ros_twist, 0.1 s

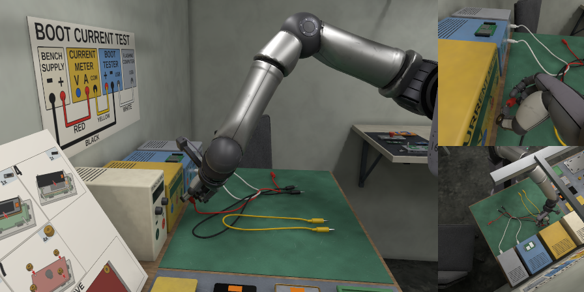R 574 -222 865, 65 -17 -74, -48 -85 -23, 10, tips 15 23 91, 15 55 91, 5 37 62, -8 34 55. Base. Camera 557 522 1200, -8 -96 -26, -100 8 -1

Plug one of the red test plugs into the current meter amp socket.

twist: {linear: {x: 0.000, y: 0.000, z: 0.000}, angular: {x: 0.00, y: 0.00, z: 0.00}}
gripper: {position: 0.004}
thumb: {thumb_x: -0.005, thumb_y: -0.022, thumb_z: 0.000}
index: {index_x: 0.000, index_y: 0.000, index_z: 0.000}
middle: {middle_x: 0.000, middle_y: 0.000, middle_z: 0.000}
ring: {ring_x: 0.000, ring_y: 0.000, ring_z: 0.000}
cmd_vel: {linear: {x: 0.000, y: 0.000}, angular: {z: 0.00}}
